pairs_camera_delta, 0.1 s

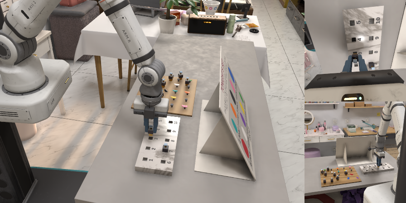R -4 94 966, -1 82 58, 99 11 -13, 18. Base. Camera 699, 1 -82 -57

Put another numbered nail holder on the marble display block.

position x=+0 y=+2 z=+2 rotation rx=-0.1 ry=+0.3 rz=+0.1 grip=-5 | base forward=+0 left=+0 turn_left=+0.0
